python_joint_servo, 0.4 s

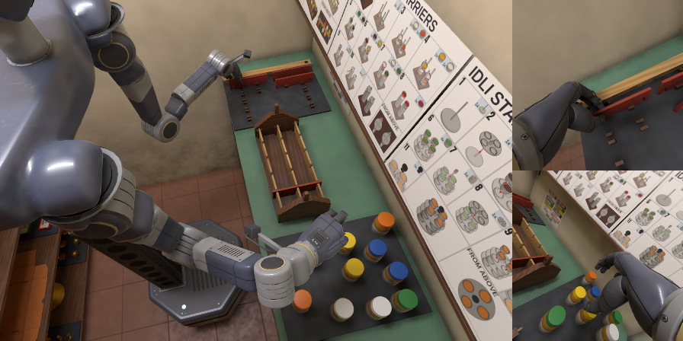R joints 5 16 32 108 45 -93 -55, 479 -264 242, 32 20 -93, 80 48 37, 71, tips 15 4 125, 23 90 126, 6 90 125, -10 40 66, -21 39 60. L joints 16 8 25 85 -24 -58 60, 405 518 52, 29 -1 -96, 0 -100 1, 7, tips 15 -37 124, 24 -58 125, 6 -59 125, -10 -40 66, -21 -39 59. Torso joints 753. Base. Camera 308 -485 944, 6 52 -85, 97 -22 -6
right.servo_j([0.091, 0.278, 0.564, 1.885, 0.789, -1.622, -0.956])
right.gripper.move(0.071)
right.move_thumb(0.015, 0.004, 0.125)
right.move_index(0.023, 0.090, 0.126)
right.move_middle(0.006, 0.090, 0.125)
right.move_ring(-0.010, 0.040, 0.066)
right.move_little(-0.021, 0.039, 0.060)
left.servo_j([0.280, 0.139, 0.442, 1.489, -0.414, -1.008, 1.041])
left.gripper.move(0.007)
left.move_thumb(0.015, -0.037, 0.124)
left.move_index(0.024, -0.058, 0.125)
left.move_middle(0.006, -0.059, 0.125)
left.move_ring(-0.010, -0.040, 0.066)
left.move_little(-0.021, -0.039, 0.059)
torso.move(0.753)
base.move(0.000, 0.000, 0.000)

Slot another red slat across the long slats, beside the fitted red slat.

right.gripper.move(0.072)
right.move_thumb(0.015, 0.003, 0.125)
right.move_ring(-0.011, 0.040, 0.066)
right.move_little(-0.021, 0.039, 0.059)
left.servo_j([0.281, 0.140, 0.443, 1.481, -0.416, -1.001, 1.042])
left.gripper.move(0.000)
left.move_thumb(0.015, -0.041, 0.124)
left.move_index(0.023, -0.054, 0.125)
left.move_middle(0.006, -0.056, 0.124)
left.move_ring(-0.010, -0.040, 0.067)
